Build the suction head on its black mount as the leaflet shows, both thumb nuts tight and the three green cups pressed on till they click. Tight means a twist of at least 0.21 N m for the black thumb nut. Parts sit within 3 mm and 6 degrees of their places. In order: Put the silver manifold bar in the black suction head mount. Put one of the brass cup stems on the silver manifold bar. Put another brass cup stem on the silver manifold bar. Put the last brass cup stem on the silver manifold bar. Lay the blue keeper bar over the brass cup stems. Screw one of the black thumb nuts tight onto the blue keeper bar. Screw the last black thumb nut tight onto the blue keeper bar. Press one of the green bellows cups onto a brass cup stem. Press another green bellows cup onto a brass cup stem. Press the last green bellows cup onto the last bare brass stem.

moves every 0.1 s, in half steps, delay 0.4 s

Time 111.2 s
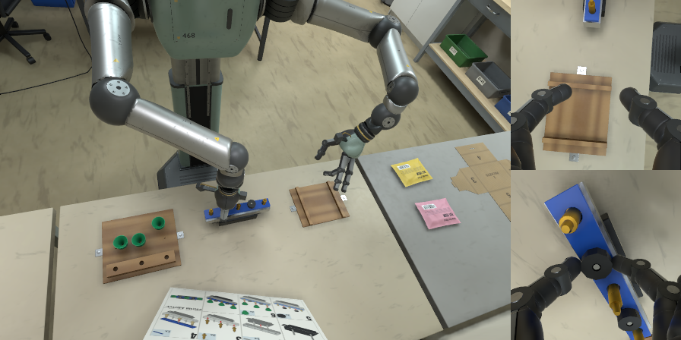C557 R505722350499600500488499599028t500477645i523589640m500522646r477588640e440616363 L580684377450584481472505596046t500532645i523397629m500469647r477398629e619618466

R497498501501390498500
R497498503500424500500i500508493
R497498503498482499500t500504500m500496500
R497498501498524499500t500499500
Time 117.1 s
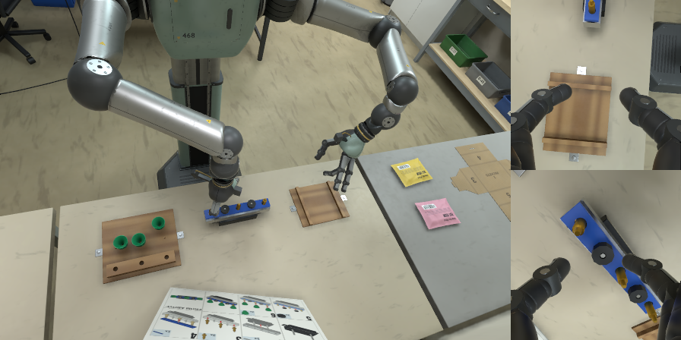C557 R499709349500600500541500591051t500465645i523595636m500534647r477597634e432607361 L580684377450584481472505596046t500532645i523397629m500469647r477398629e619619466

R472496495500568500500i500504497e478502497
R474498496500566500500i500504496e478510497
R473496498500568500500i500503497r500501500e480494498
R473498500502568501500i500504497e482496498
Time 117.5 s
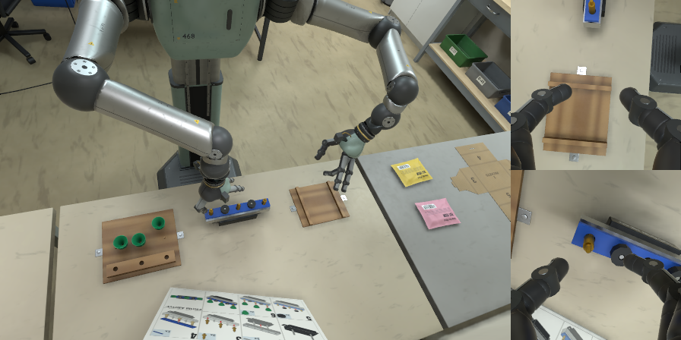C557 R493709348500600500581500559052t500464645i523598634m500534647r477601630e426607361 L580683377450584480472505596046t500532645i523397629m500469647r477398629e619618466

R473496498501568498500e475504499
R473496498501568498500e473522500 Le500502494
R474496496500566500500i500501499e475526499
R471498497502566501500e477522499
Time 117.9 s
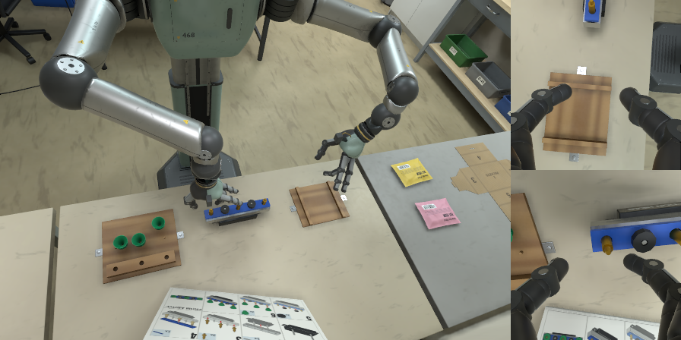C557 R488708347500600500599500512052t500464645i523599632m500534647r477603628e421607360 L580684377450584481472505596046t500532645i523397629m500469647r477398629e619618466

R474494496502568501500e481512500
R473498498502566501500e480510502
R471500497504566495500
R471502497507562490500
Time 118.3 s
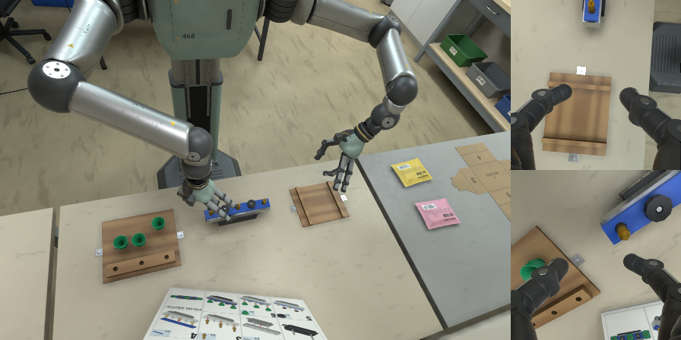C557 R483708346501600500592499461052t500464645i523603629m500534647r477603629e414611360 L580684377450584480472505596046t500532645i523397629m500469647r477398629e619618466

R466504494513558479500
R464508493517554466500
R464510495519550460500
R464512495516552461500
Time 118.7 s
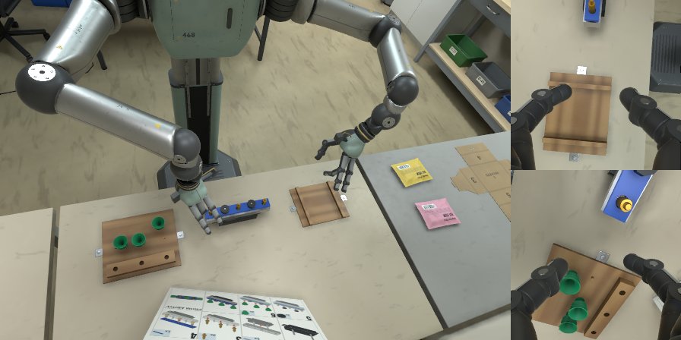C557 R477708345504600502563499422052t500464645i523602629m500534647r477603629e406614361 L580684377450584481472505596046t500532645i523397629m500469647r477398629e619618466

R463512497512554462500
R465512499505554464500
R465514499501558465500e404524571
R465514499498560466500
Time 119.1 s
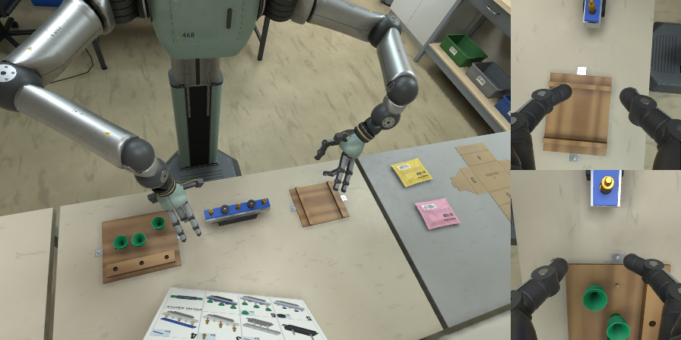C557 R471710343533594507525499403052t500464645i523602629m500534647r477603629e382623370 L580684377450584481472505596046t500532645i523397629m500469647r477398629e619618466

R465514499495560469500
R465514497491562474500
R465520499491566481500
R466520500492564485500
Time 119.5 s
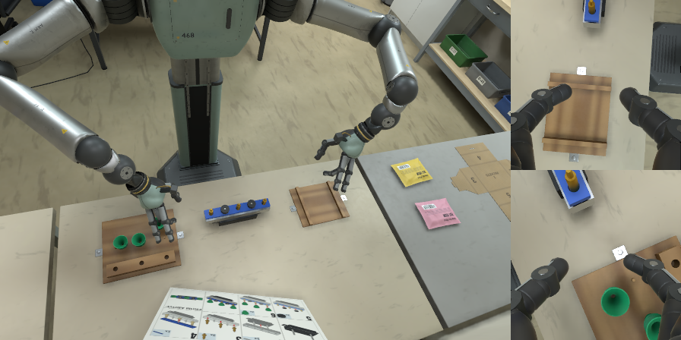C557 R464714343555583489482499402052t500464645i523602629m500534647r477603629e361628385 L580684377450584481472505596046t500532645i523397629m500469647r477398629e619618466

R466524500493566489500
R469526499494562494500e501526509
R479520502497546497500
R487512502499530497500
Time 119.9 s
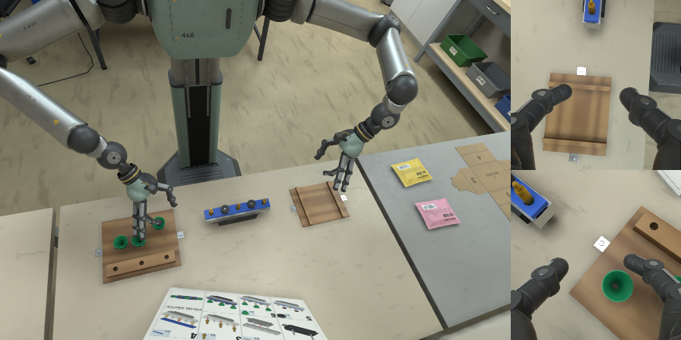C557 R456717341554573458439500421052t500464645i523602629m500534647r477603629e351632397 L580684377450584480472505596046t500532645i523397629m500469647r477398629e619618466

R494506500498516499500
R497504501
R499500502498502499500
hold
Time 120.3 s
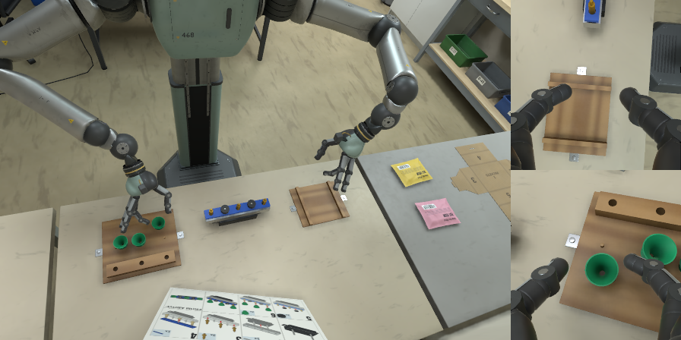C557 R451721340538570439415501448052t500464645i523602629m500534647r477603629e352637399 L580684377450584481472505596046t500532645i523397629m500469647r477398629e619618466

hold
hold
R500510500499498502500
R499522496497498501500
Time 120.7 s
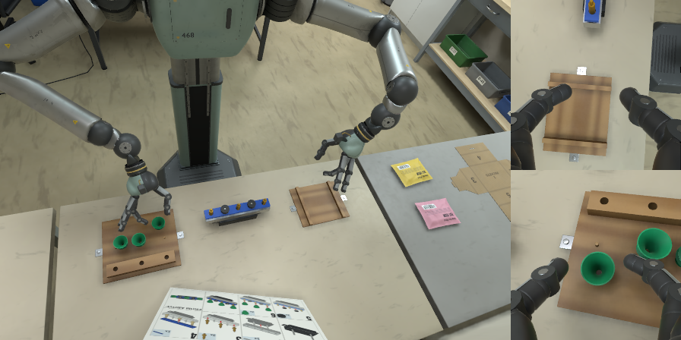C557 R450722340536569438413501451052t500464645i523602629m500534647r477603629e353638399 L580684377450584481472505596046t500532645i523397629m500469647r477398629e619618466

R499536496
R498542499t500502500m500498500
R499534502t500505500m500495500
R499524502t500509500m500491500
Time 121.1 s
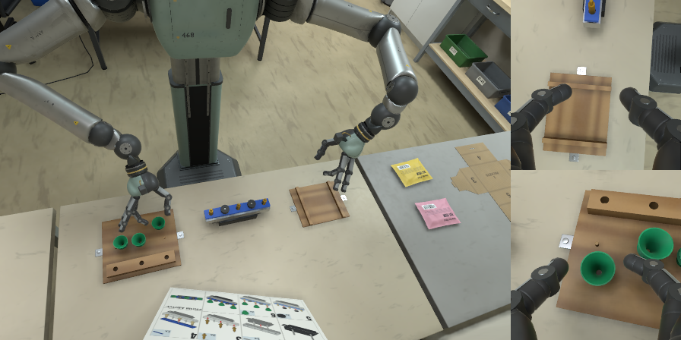C557 R450724340536569437413500450052t500464645i523602629m500534647r477603629e353639398 L580684377450584481472505596046t500532645i523397629m500469647r477398629e619618466

Rt500511500m500489500
R499502502t500503500m500498500
Rt500509498i500498502m500487496r500498501
Rt500519494i500495505m500471488r500496503
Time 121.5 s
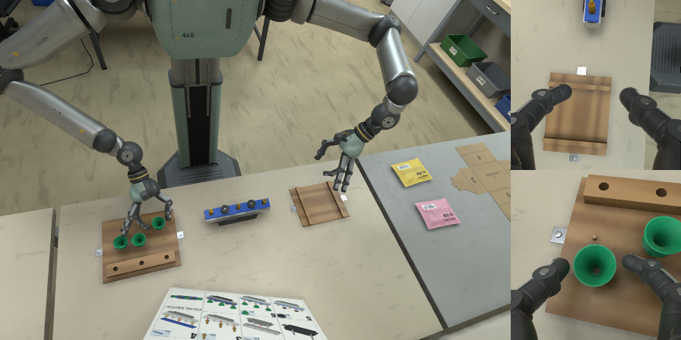C557 R451732339536569437414500450045t500468645i523602629m500530647r477603629e356644398 L580684377450584481472505596046t500532645i523397629m500469647r477398629e619618466

Rt500530487i500494505m500457477r500494505
Rt500530486i500494505m500458477r500494505
R499496502t500531486i500494505m500458477r500494505
R499484502i500494505r500494505
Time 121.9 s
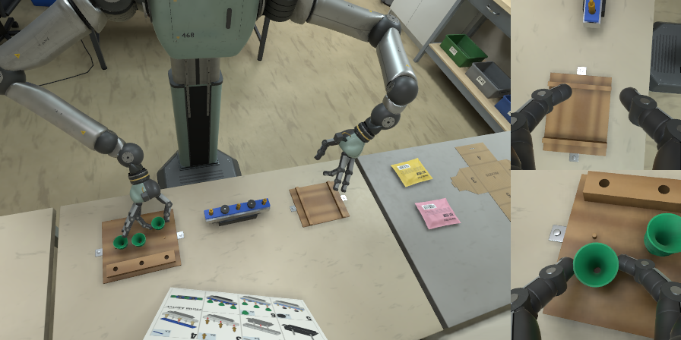C557 R451733339536569437414500450034t500473645i523601631m500524646r477600631e356644398 L580684377450584481472505596046t500532645i523397629m500469647r477398629e619618466

R499466502i500494505r500493505
R499440504r500493504
R505420506500498500500e484460499
R527428515500496500500r500495503e496478492
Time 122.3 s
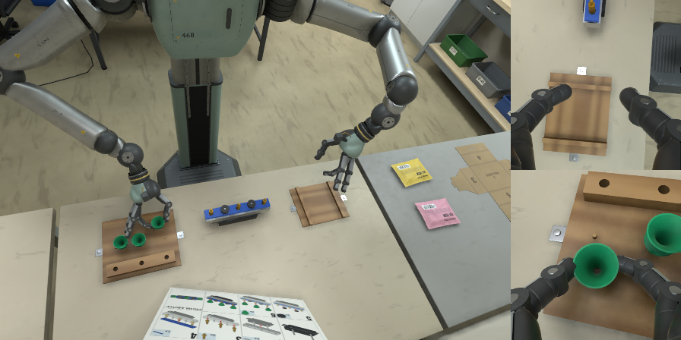C557 R451731339536569437413500450031t500474644i523594637m500523645r477594636e355643398 L580684377450584481472505596046t500532645i523397629m500469647r477398629e619618466

R550444522500494500500r500493504e508522500
R568460530500494500500e524556503
R583474536500492500500e542566492
R596480541500492500500e560572481
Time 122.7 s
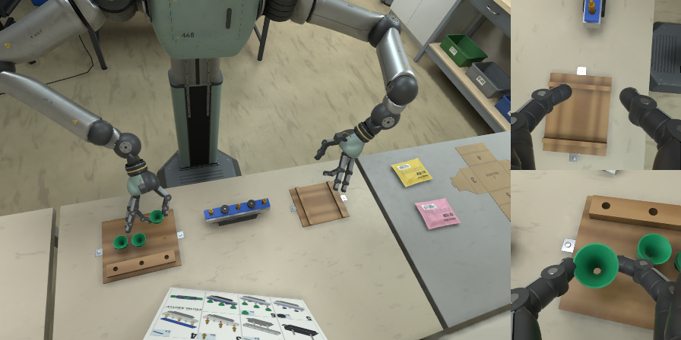C557 R453717341537569438414500449031t500474644i523588641m500523645r477587641e353637398 L580684377450584481472505596046t500532645i523397629m500469647r477398629e619618466

R600484542500492500500e571576480
R602484542500490500500e578578485
R599484544500490500500e586586500
R598482543500492500500e593592517
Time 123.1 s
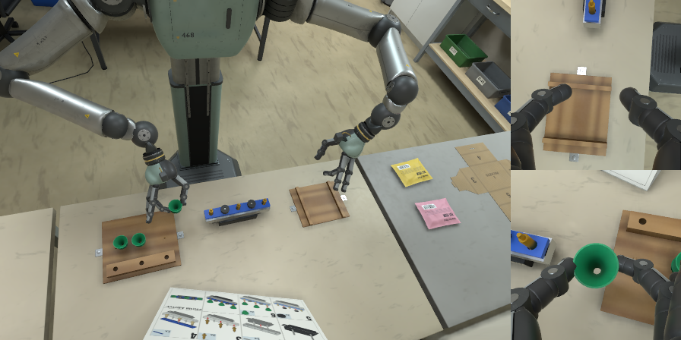C557 R471710348540569440417500444031t500474644i523588641m500523645r477581644e360650397 L580684377450584481472505596046t500532645i523397629m500469647r477398629e619618466

R599484544500492500500e600590529
R598486541500490500500e597576531
R598486541500490500500e596558522
R596494541500492500500e589534503
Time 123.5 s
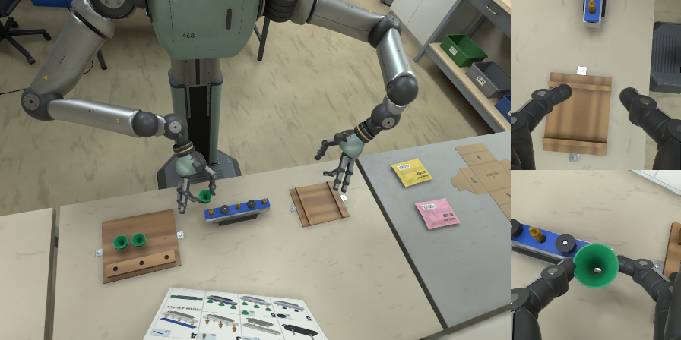C557 R493707357544569443421500438031t500474644i523587641m500523645r477581644e379669397 L580684377450584481472505596046t500532645i523397629m500469647r477398629e619618466

R594508542500494500500e583512482
R577514535e566496470
R554514523499496497500e548490475
R527508513e526492485
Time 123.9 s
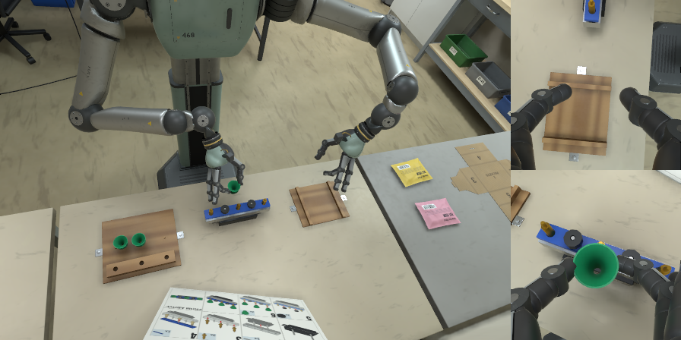C557 R516705366548570447426500433031t500474644i523587641m500523645r477581644e400682401 L580684377450584480472505596046t500532645i523397629m500469647r477398629e619618466

R508502507e512498495
Re506502502
hold
R499500504
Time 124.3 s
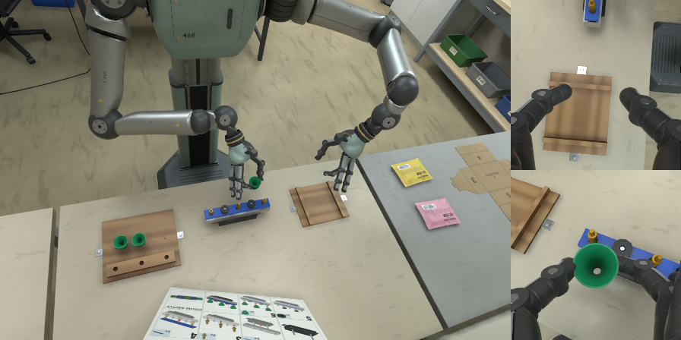C557 R529708371549570448427499431031t500474644i523587641m500523645r477581644e410680396 L580684377450584481472505596046t500532645i523397629m500469647r477398629e619618466

hold
hold
R508498488
R520498475
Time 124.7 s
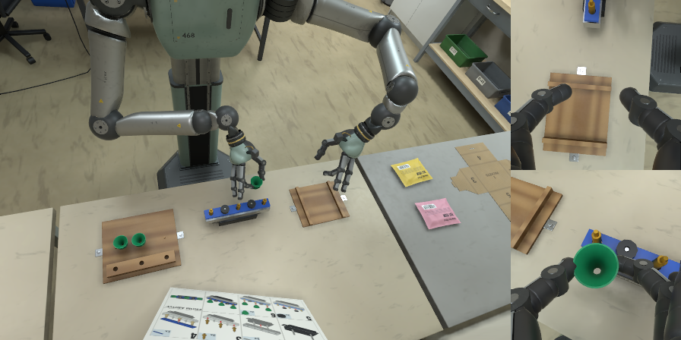C557 R529708371550569448427500431031t500474644i523587641m500523645r477581644e410680395 L580684377450584480472505596046t500532645i523397629m500469647r477398629e619618466

R533498462501500503500
R538498458
R529504467
R516508482
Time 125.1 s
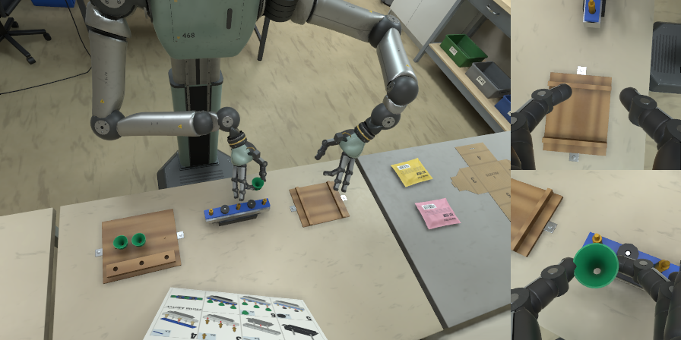C557 R532708368550569448428500431031t500474644i523587641m500523645r477581644e413681397 L580684377450584481472505596046t500532645i523397629m500469647r477398629e619618466

R502510492e506492489
R496508499
R496504501
hold
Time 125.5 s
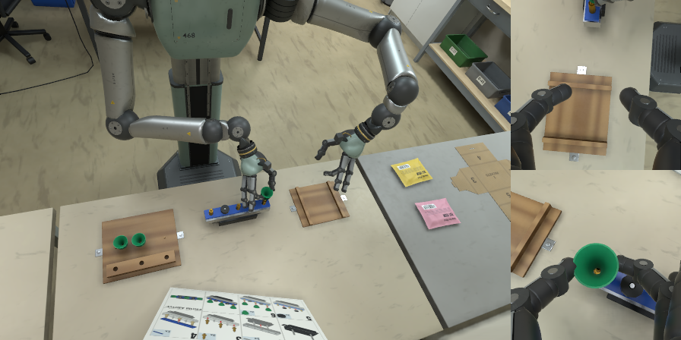C557 R538709361549570448428499431031t500474644i523587641m500523645r477581644e421683399 L580684377450584481472505596046t500532645i523397629m500469647r477398629e619618466

hold
R499506502
R497512501
R496516501
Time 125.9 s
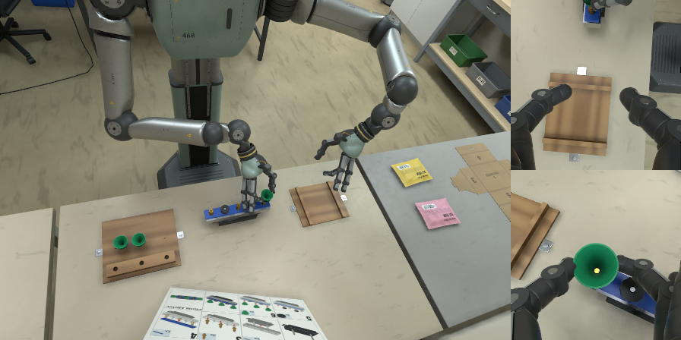C557 R538711361549570448428499431031t500474644i523587641m500523645r477581644e420682397 L580684377450584481472505596046t500532645i523397629m500469647r477398629e619618466

R495520503
R496524501
R496530501
hold
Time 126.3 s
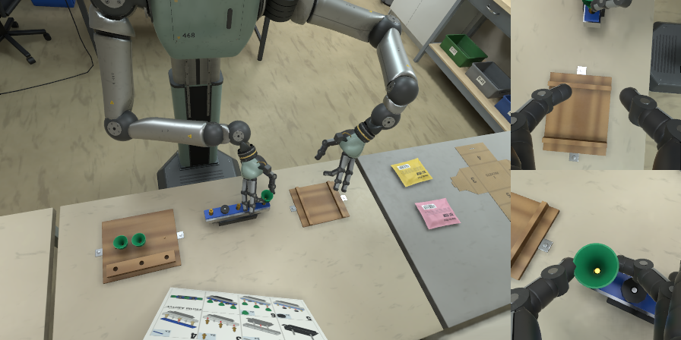C557 R539712361549570448428500431031t500475644i523587641m500524645r477581644e420682397 L580684377450584480472505596046t500532645i523397629m500469647r477398629e619618466

hold
hold
hold
R496514501t500515496i500501500m500476492
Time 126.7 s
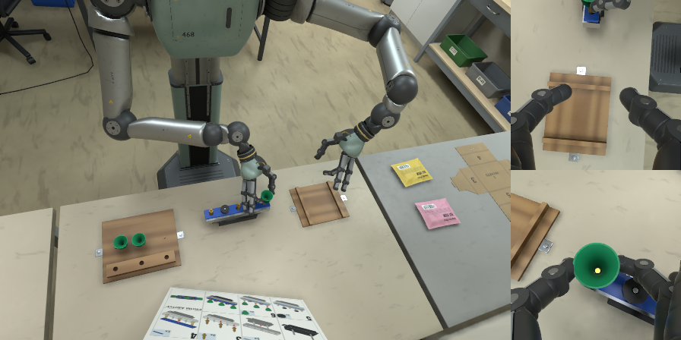C557 R539713361550569448428500431030t500476643i523587641m500524645r477581644e419681396 L580684378450584480472505596046t500532645i523397629m500469647r477398629e619618466

R497504501t500499500m500499500
R497502501m500500501
R497502501
R497498501t500500499i500498501m500499500
R497492501t500499500m500500499
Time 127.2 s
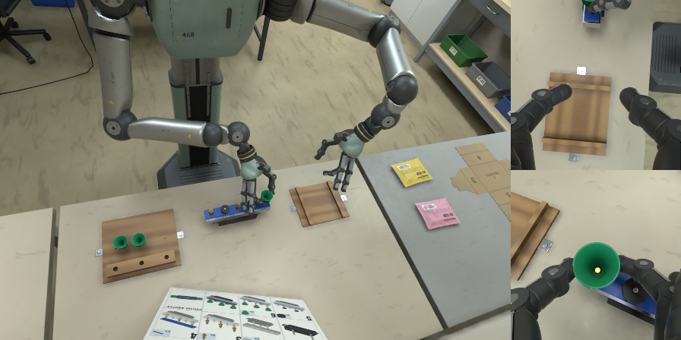C557 R539713361549570448428500431032t500475644i523587641m500525645r477581644e420682397 L580684377450584481472505596046t500532645i523397629m500469647r477398629e619618466

R497480501t500495500i500499501m500504499r500501499
R494464500t500491501i500508495m500509500r500511493
R478448497t500489501i500512492m500510500r500516490
R457442489500498500500t500493501i500511491m500506501e487522534
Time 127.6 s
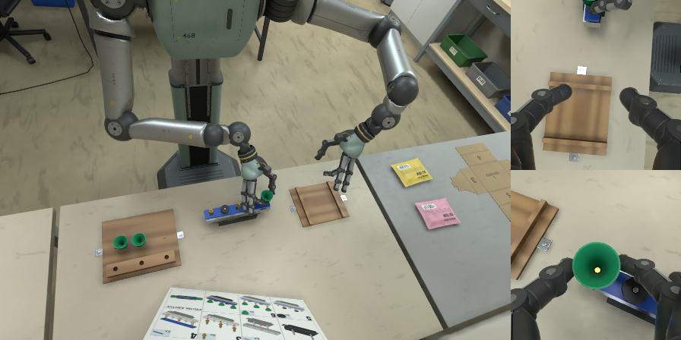C557 R539713361549570448428499431035t500473643i523586641m500526646r477581644e420682397 L580684377450584481472505596046t500532645i523397629m500469647r477398629e619618466

R429466478498494499500t500497501i500508493m500502501r500511492
R406496471498494499500i500507494r500508494
R399510468499494497500m500499500r500506495e443526562
R401512467499492497500t500501500r500504497e449518555
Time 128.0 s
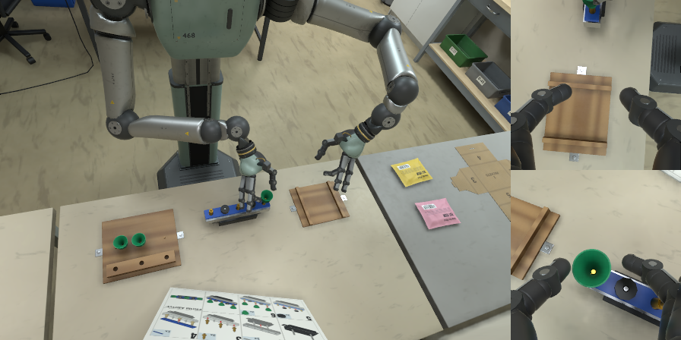C557 R534703359549570449428500430053t500464644i523595636m500535646r477594636e419685402 L580684377450584481472505596046t500532645i523397629m500469647r477398629e619618466

R401512467498492499500e453508542
R399512466500492500500i500504496r500502498e448500526
R401512467500494500500e442490511
R401512467500494500500e434482504
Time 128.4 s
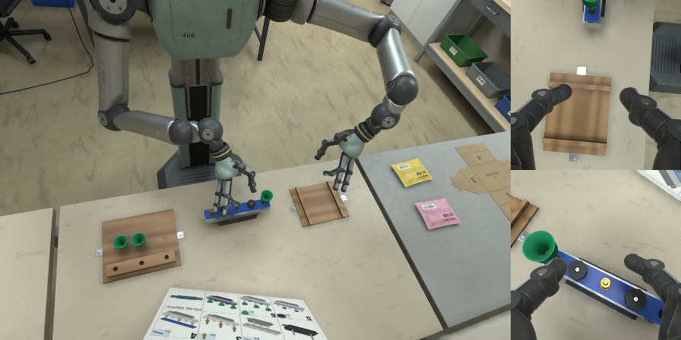C557 R514704352553569451432500427054t500463645i523599633m500535647r477601631e407691415 L580684377450584481472505596046t500532645i523397629m500469647r477398629e619618466

R399510466499492497500e428476503
R399510468499492497500
R403512469500492500500r500503497
R401512467500492500500
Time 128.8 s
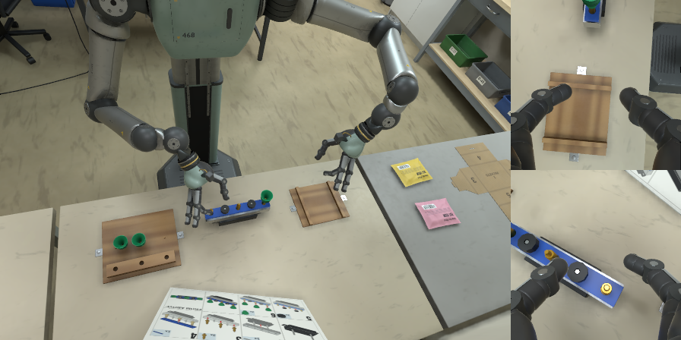C557 R493707345556568453436500423053t500464645i523599632m500534646r477601631e393689419 L580684377450584481472505596046t500532645i523397629m500469647r477398629e619618466

R402510465499494497500
R401510467498494499500
R401510467498492499500
R399512466498492499500
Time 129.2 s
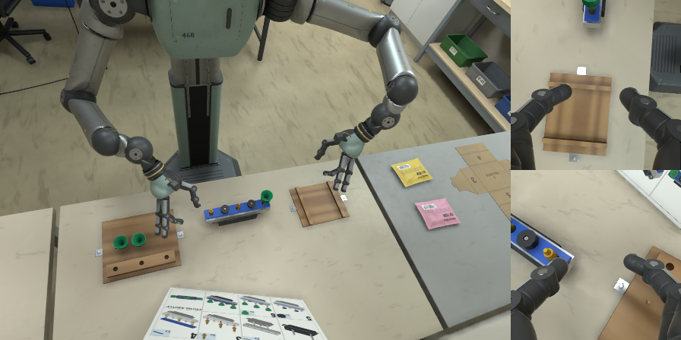C557 R471709338559568457441500419053t500464645i523599632m500534646r477601631e378682421 L580684377450584481472505596046t500532645i523397629m500469647r477398629e619618466

R401514467499492497500
R401520467501494498500
R409528469500494500500
R415534471
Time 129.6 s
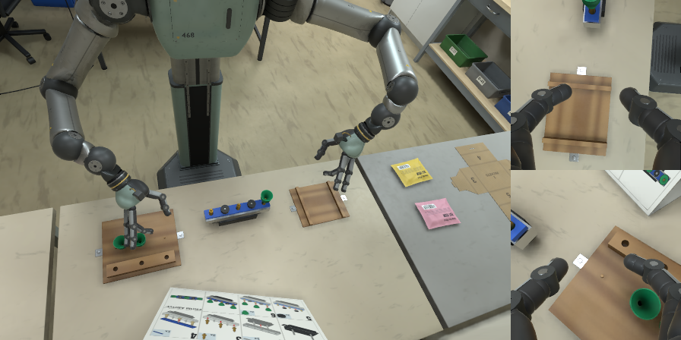C557 R450712330562567459445500416053t500464645i523599632m500534646r477601631e366675423 L580684377450584480472505596046t500532645i523397629m500469647r477398629e619618466

R441528481498498499500
R464518489498498499500
R482510497
hold
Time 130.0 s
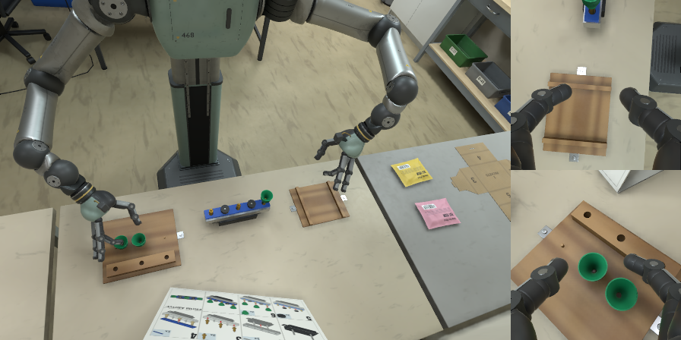C557 R429718324565566462449500414053t500464645i523599632m500534646r477601631e361670421 L580684377450584481472505596046t500532645i523397629m500469647r477398629e619618466

R499500502
hold
hold
hold
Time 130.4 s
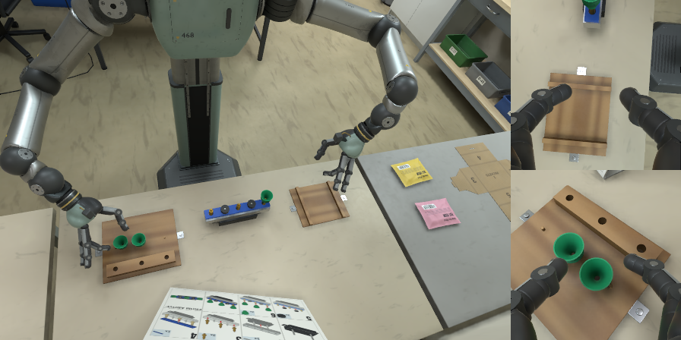C557 R424721322566565462450500413053t500464645i523599632m500534646r477601631e360669421 L580684377450584481472505596046t500532645i523397629m500469647r477398629e619618466

R499510504
R501524504
R501540503503500499500
R499548502t500502500i500504497m500498500r500502498
R499540502t500505500m500495500
R499526502t500508500m500492500
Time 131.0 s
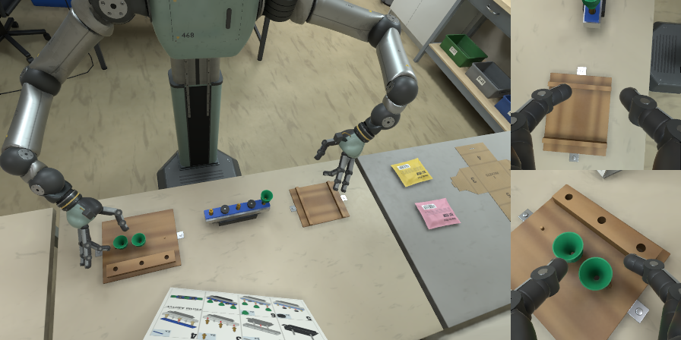C557 R424723322565566462450500413053t500464645i523599632m500534646r477601631e361670421 L580684377450584481472505596046t500532645i523397629m500469647r477398629e619618466

Rt500511500m500489500
Rt500506500m500496500
R499498502t500509498i500498502m500488497r500501499
Rt500519493i500495504m500471488r500499501
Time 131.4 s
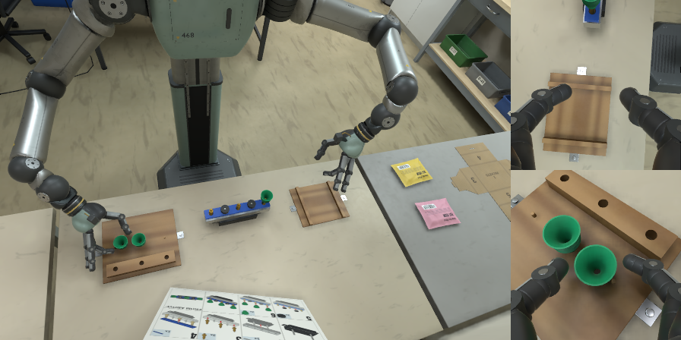C557 R425732322566566463450501413048t500466645i523602630m500532647r477600631e363672420 L580684377450584481472505596046t500532645i523397629m500469647r477398629e619618466

Rt500529487i500494505m500457477r500496503
Rt500529487i500494505m500457476r500494505
R501496503t500530487i500494505m500456476r500493505
R501484503i500494505r500493505
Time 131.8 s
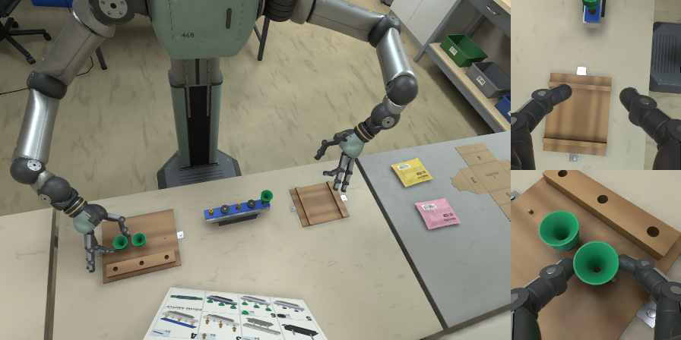C557 R425733322566566463450501413034t500473645i523602630m500525646r477599632e363672420 L580684377450584481472505596046t500532645i523397629m500469647r477398629e619618466

R499470504t500529488i500493505
R501448504r500494504
R510432509
R538438525500504500500i500498501
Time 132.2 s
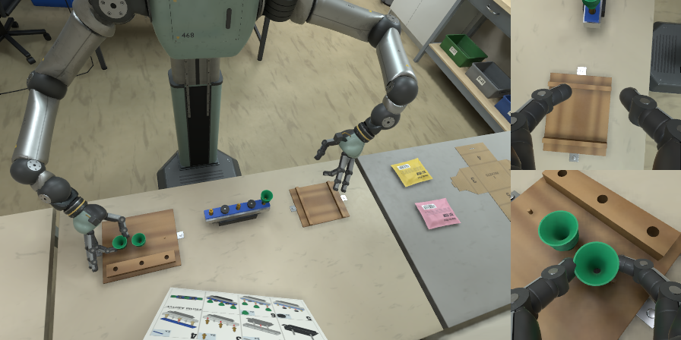C557 R425733322566566463450501413031t500475644i523595636m500524646r477593637e363672420 L580684377450584481472505596046t500532645i523397629m500469647r477398629e619618466

R569456541500508500500i500497501
R588472548500510500500
R589478549500510500500i500496502
R591482552500508500500i500494503
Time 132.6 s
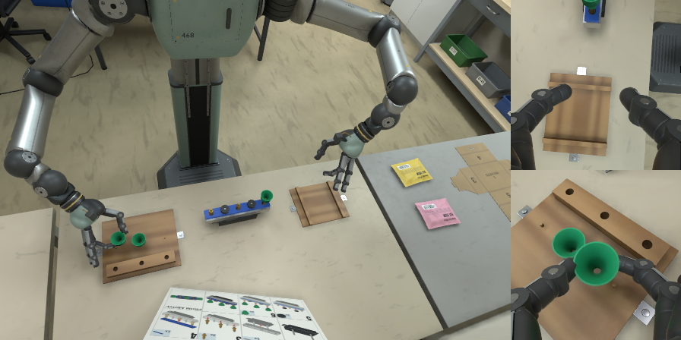C557 R426721323565566462450501414031t500475644i523589640m500524646r477587641e361670422 L580684377450584481472505596046t500532645i523397629m500469647r477398629e619618466

R589482549499510497500
R588484548501510498500i500495503
R589482551500510500500i500496502
R589482549500510500500
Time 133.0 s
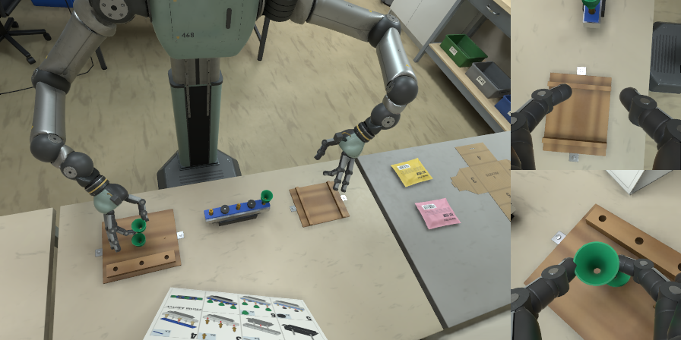C557 R445715333562566458443501418031t500475644i523585642m500524646r477586642e366677428 L580684377450584481472505596046t500532645i523397629m500469647r477398629e619618466

R589482549500510500500
R588482548498510499500
R589484551500510500500e562532515
R589484551500510500500e562530517
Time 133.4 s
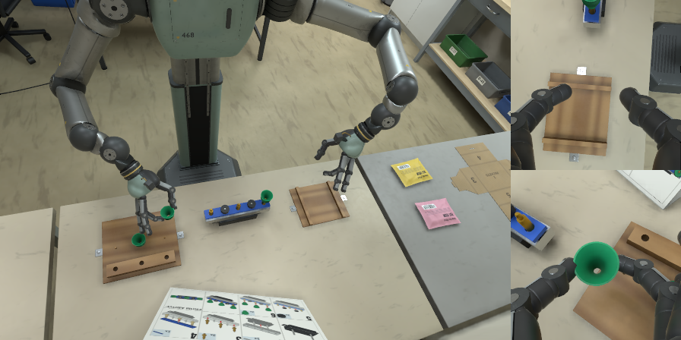C557 R465711343559566453437501422031t500475644i523579645m500524646r477586642e375684432 L580684377450584481472505596046t500532645i523397629m500469647r477398629e619618466

R586484546498510499500e554522515
R582492545498508499500e533512494
R575498542500506500500e515498459
R554504534500506500500e507490444
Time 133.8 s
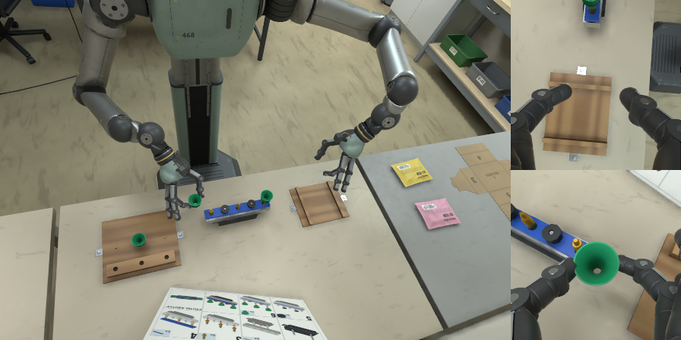C557 R485708353555566449431500427031t500475644i523578645m500524646r477586642e389691436 L580684377450584481472505596046t500532645i523397629m500469647r477398629e619618466

R535504522e505490449
R517502512e505494470
R505500506e504498489
Re503500499
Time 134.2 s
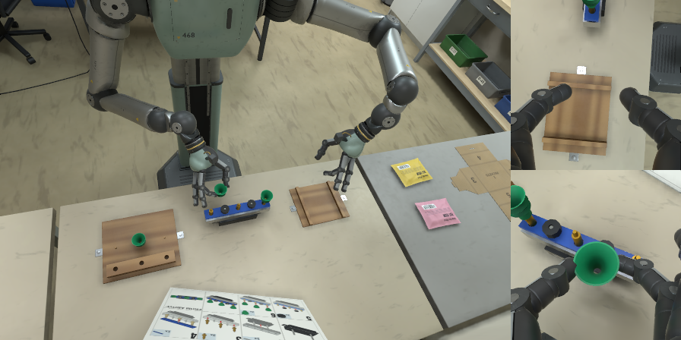C557 R503706363552567446428500431031t500475644i523578645m500524646r477586642e394692429 L580684378450584480472505596046t500532645i523397629m500469647r477398629e619618466

hold
hold
hold
R509500490
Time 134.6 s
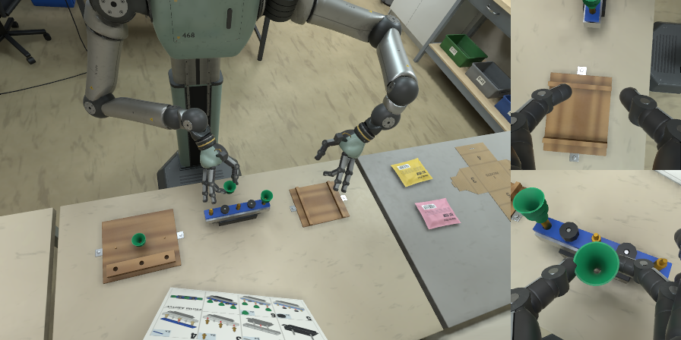C557 R507707365551566445427500432031t500475644i523578645m500524646r477586642e394691425 L580684377450584481472505596046t500532645i523397629m500469647r477398629e619618466

R522500477
R532500464497502501500
R538502458
R529504467497500501500
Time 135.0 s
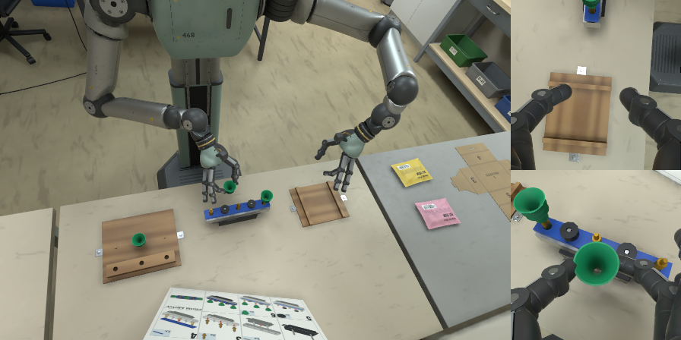C557 R508707364551566445427500432031t500475644i523578645m500524646r477586642e395691425 L580684377450584481472505596046t500532645i523397629m500469647r477398629e619618466

R516508484
R503510497
R497510501
R496508501
